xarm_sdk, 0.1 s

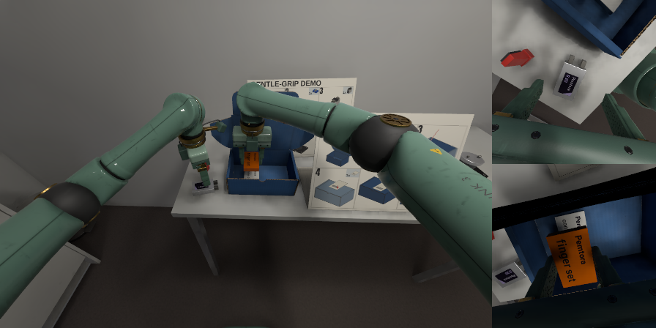R 576 -16 99, 0 0 -100, -2 -100 0, 49. L 527 137 97, 2 -3 -100, -93 -37 -1, 86. Base. Head 0 45. Camera 143 2 511, 71 0 -71, 0 -100 0
right.set_servo_cartesian([575.6, -16.4, 99.1, 179.8, 0.1, -1.1])
right.set_gripper_position(378)
left.set_servo_cartesian([526.6, 137.2, 97.4, -179.6, -2.0, -68.3])
left.set_gripper_position(665)
base.move(0.0, 0.0, 0.0)
head.move(0.1, 44.8)

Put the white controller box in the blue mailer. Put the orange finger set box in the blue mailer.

right.set_servo_cartesian([578.1, -15.5, 62.5, 180.3, -0.3, -1.1])
right.set_gripper_position(301)
left.set_servo_cartesian([523.3, 148.1, 90.8, -179.8, -0.9, -75.2])
base.move(0.0, 0.1, 0.0)
